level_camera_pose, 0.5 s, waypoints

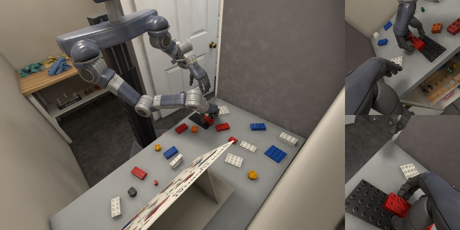R 108 626 626, -1 100 2, 75 -1 66, 40, tips 15 18 124, 23 73 125, 6 74 125, -10 41 60, -22 40 55. L 76 552 814, 0 100 0, -55 0 83, 96, tips 15 12 123, 21 -106 124, 4 -106 125, -13 -107 122, -28 -104 102. Base. Camera 651, -9 67 73, 99 13 0
R527656407499600502575499566040t500500500i500500500m500500500r500500500l500500500 L519638453500600500445500583096t500500500i500500500m500500500r500500500l500500500 B500500500

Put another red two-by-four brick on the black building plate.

R527653406499600502575499566040t500501500r500500506l500499504
